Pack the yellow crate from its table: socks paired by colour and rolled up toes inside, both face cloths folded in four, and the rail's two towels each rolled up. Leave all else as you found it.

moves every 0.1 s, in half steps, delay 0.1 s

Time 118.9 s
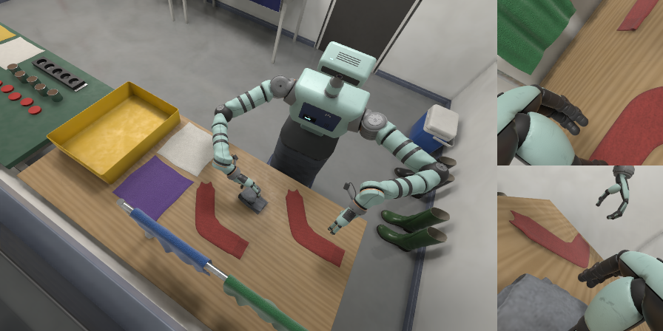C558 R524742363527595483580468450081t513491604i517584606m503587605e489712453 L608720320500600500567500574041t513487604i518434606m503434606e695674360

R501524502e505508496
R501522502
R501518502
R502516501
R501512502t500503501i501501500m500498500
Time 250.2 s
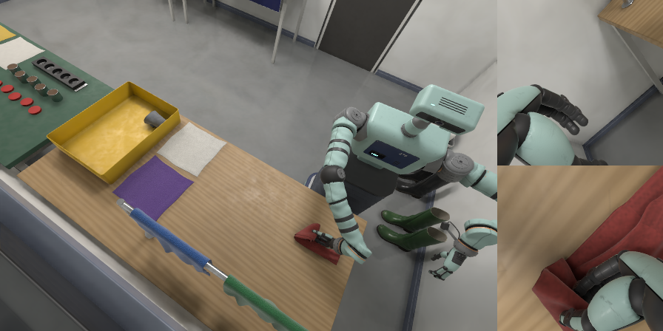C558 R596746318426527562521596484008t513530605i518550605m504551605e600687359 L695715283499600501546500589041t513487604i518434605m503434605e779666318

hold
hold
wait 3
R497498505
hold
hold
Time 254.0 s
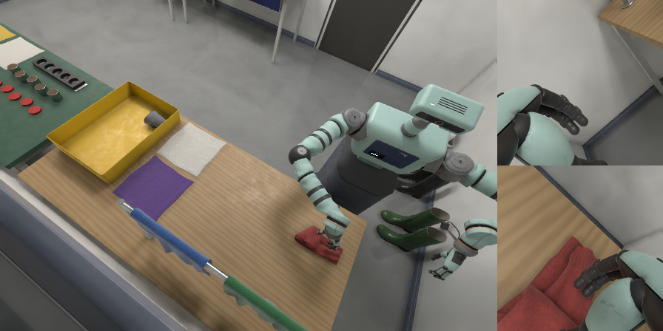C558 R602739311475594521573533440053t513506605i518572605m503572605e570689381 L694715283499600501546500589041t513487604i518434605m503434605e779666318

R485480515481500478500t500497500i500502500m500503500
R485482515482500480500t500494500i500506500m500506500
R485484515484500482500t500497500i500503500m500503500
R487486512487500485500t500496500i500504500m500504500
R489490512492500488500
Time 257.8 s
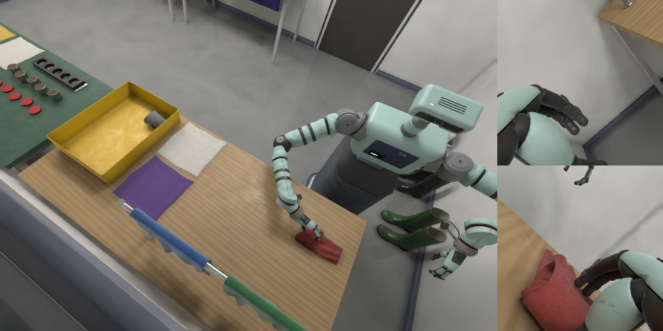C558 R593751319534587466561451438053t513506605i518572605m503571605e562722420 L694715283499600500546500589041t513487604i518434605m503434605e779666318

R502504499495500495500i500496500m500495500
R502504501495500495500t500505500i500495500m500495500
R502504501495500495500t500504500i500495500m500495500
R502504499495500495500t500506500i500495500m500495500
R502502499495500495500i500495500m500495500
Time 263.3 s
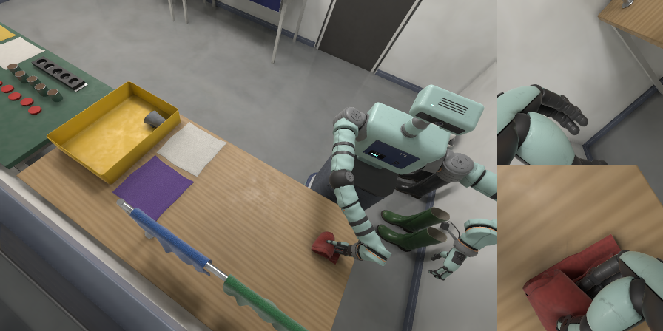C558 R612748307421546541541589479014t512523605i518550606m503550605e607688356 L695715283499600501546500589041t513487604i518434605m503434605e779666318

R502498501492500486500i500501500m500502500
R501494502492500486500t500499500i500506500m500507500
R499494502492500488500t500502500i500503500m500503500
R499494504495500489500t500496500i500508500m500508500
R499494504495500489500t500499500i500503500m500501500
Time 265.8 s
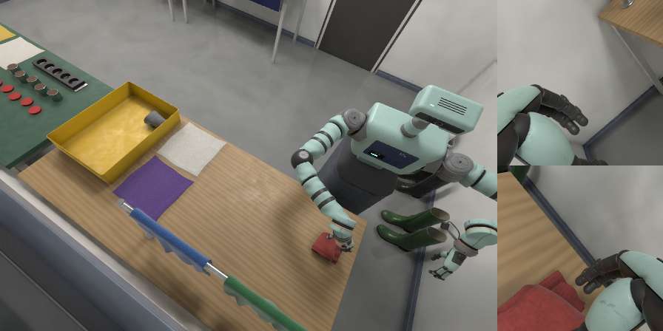C558 R612735307486599507588516454063t513502605i518577606m503577605e571693380 L694715283499600501546500589041t513487604i518434605m503434605e779666318

R480486512491500482500t500494500i500506500m500506500
R484488511494500485500
R490492509497500490500
hold
hold
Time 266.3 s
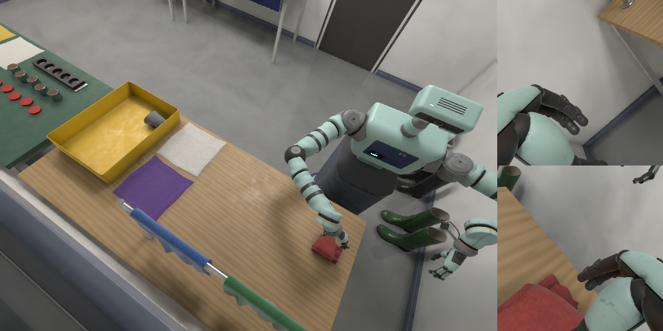C558 R609733309497600502589503454075t512496605i518583606m503583605e567695386 L694715283499600500546500589041t513487604i518434605m503434605e779666318

R498500501496502495500t500499500i500501500m500501500
R496502501493502490500t500498500i500502500m500502500
R492504502490504486500m500502500
R490506503488504480500t500497500i500502500m500503500
R490510501488504479500
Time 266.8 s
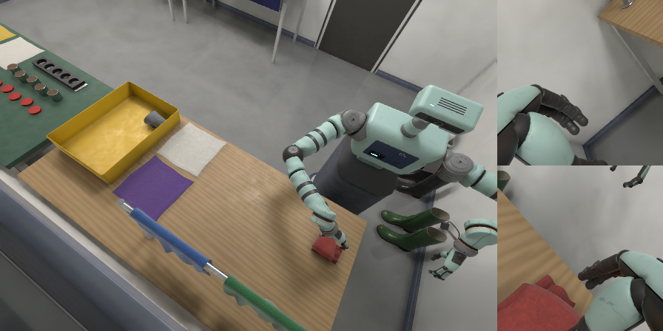C558 R608734308506600496587493452079t512494605i518586605m503585606e566698388 L694715283499600501546500589041t513487604i518434605m503434605e779666318

R492514502488506479500t500497499i500502499m500503500
R495516504488506479500
R495518504488504480500
R499520502492502488500
R501524502
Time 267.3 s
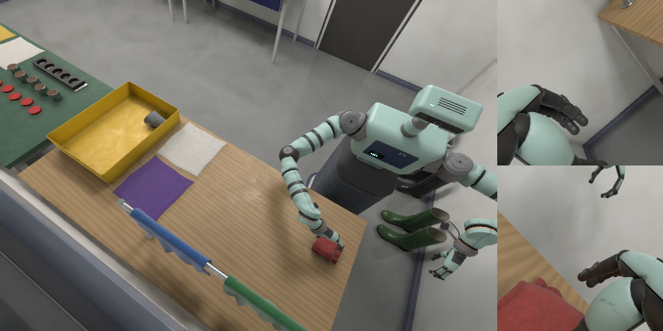C558 R607740308525596485582471450081t512491604i518584606m503588606e565710396 L694715283499600500546500589041t513487604i518434605m503434605e779666318

R502526501
R502528501
R501530502
R499528502
R501524504
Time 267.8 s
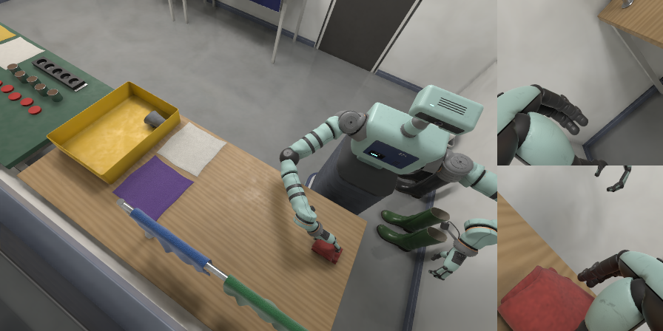C558 R607748308525595485582470450081t512490603i518584606m503588606e567714396 L694715283499600500546500589041t513487604i518434605m503434605e779666318

R501518502t500503501i500501500m500498500
R499508502498500499500t500507502m500499500
R499500502496500495500t500512503i500498501m500498500
R501498504496500493500t500504501i500498500m500496500
R501498504496500493500t500502500
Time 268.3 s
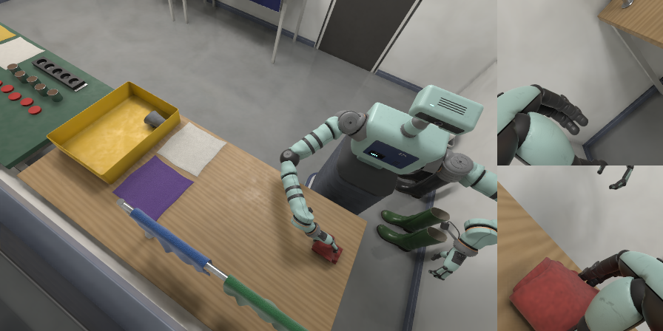C558 R607751308529594483581467451073t512499606i518583606m503586605e568718397 L694715283499600500546500589041t513487604i518434605m503434605e779666318

R499498502494500493500t500499499i500498499m500496500
R499498502494500493500t500500499i500497499m500496500
R501500504496500493500t500501499m500496500
R501500502496500493500t500503500i500496500m500495500
R499502502496500493500t501505500i500494500m500495500
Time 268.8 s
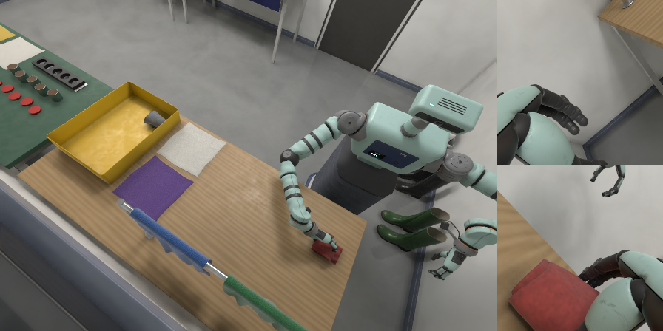C558 R607751308534591479578460453069t512498604i518579605m503580605e569721398 L694715283499600500546500589041t513487604i518434605m503434605e779666318

R499502502496500493500t501505500m500495500
R501504502495500491500t501505500i500495500m500495500
R502504501493500491500t501507500i500495500m500495500
R502504501493500491500t500506500i500495500m500495500
R502504501495500491500t500508500i500495500m500495500
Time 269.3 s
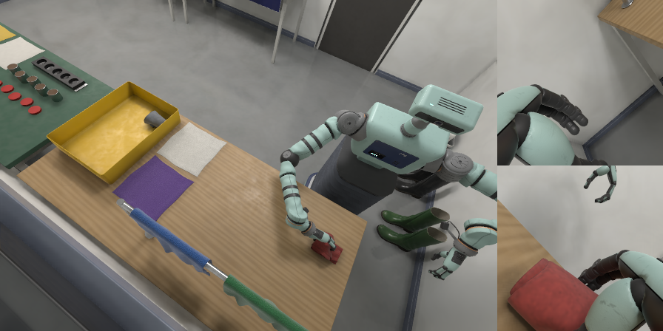C558 R607751308540588475575452455053t513506604i518570605m503572605e570723400 L694715283499600500546500589041t513487604i518434605m503434605e779666318

R501504502496500493500i500495500m500495500
R501502502494500493500t500505500i500495500m500495500
R501500502495500491500t500504500i500495500m500495500
R501500502495500491500t500504500i500495500m500495500
R502500501494500493500t500504500i500495500m500495500
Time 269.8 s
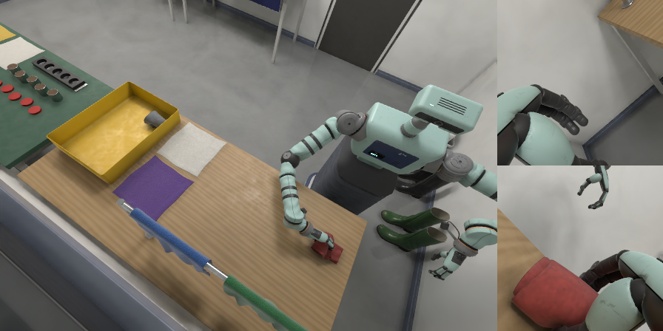C558 R607752308547584472572445456038t513513604i518563605m503565605e572726400 L694715283499600500546500589041t513487604i518434605m503434605e779666318

R501500504496500495500t500504500i500495500m500495500
R501498504499500498500m500495500
R501496502504500505500t500503501
R502492501505500511500t500503500i500497500
R502490501508500512500t501515497i500490498m500495498
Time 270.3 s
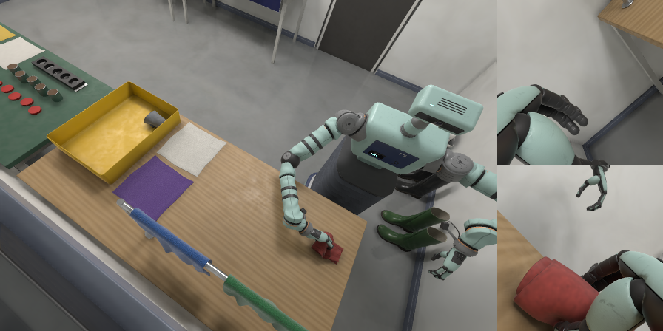C558 R607752308546584472572446456029t513517605i518559605m503559606e572727401 L694715283499600500546500589041t513487604i518434605m503434605e779666318

R502490501511500518500t502523493i499484495m500491497e486466487
R502490499515500523500t501516496i500489497m500493498e484458482
R506486498516500527500t500506499i500494499e487454477
R506486500516500529500t500502500i500496500m500498500
R506484500519498530500t500501500i500497500
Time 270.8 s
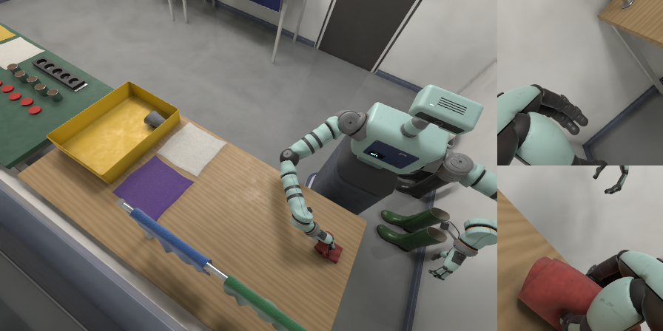C558 R607750308528595483581467451014t513526603i518552605m503554604e568718397 L694715283500600500546500589041t513487604i518434605m503434605e779666318

R506484500519498532500t500501500m500498500
R509484502519500532500t500501500i500498499
R509486502519500530500t500501500i500498500
R506486500519498530500t500501500i500499500m500499500
R508486500519498530500t500501500
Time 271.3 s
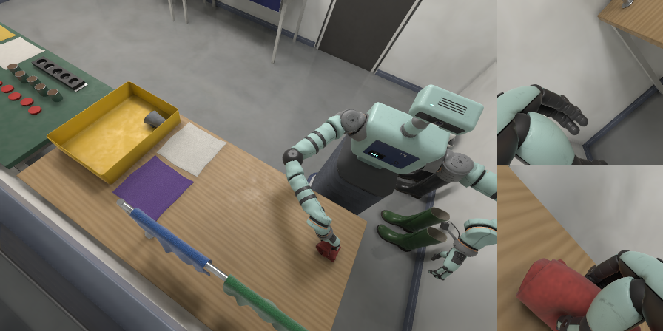C558 R608747308496600502586505449018t513523604i518553605m503553605e568702386 L694715283500600500546500589041t513487604i518434605m503434605e779666318

R508488500519500530500
R509490502517500531500
R507492502517498532500t500501500
R506496500519498532500
R506498500519500530500i500499500
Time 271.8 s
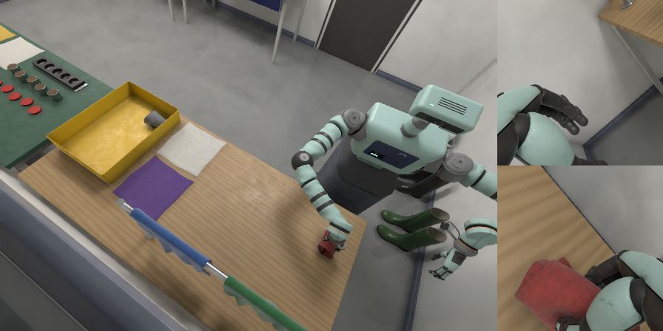C558 R609746308467592519580538454019t513522605i518553605m503553605e576692375 L694715283500600500546500589041t513487604i518434605m503434605e779666318

R509498502517500531500
R509498502517500532500
R507498502517500531500
R507498502517498531500
R507500502519498530500
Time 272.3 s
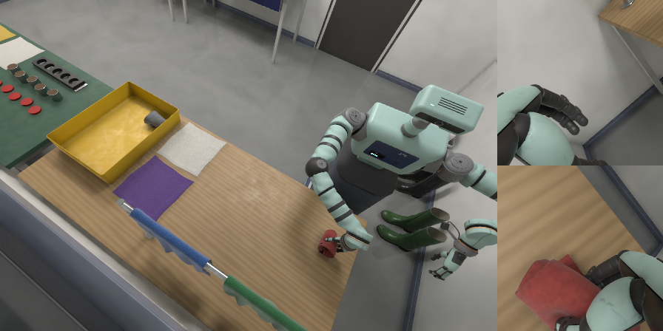C558 R610745308444576532566564462019t513521605i518553606m503553605e585687367 L695715283500600500546500589041t513487604i518434605m503434605e779666318

R507500502519500532500
R507500502517500532500
R507500504517498531500
R505500505517498531500
R505500505516498529500
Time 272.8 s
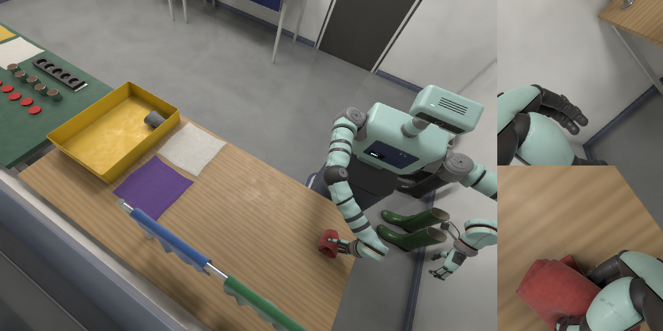C558 R612746309425550543544587476019t513521605i518553606m503553605e601685358 L695715283499600501546500589041t513487604i518434605m503434605e779666318

R505500503513498525500
R503500503510500520500
R504498505508500514500
R501498504505498509500
hold
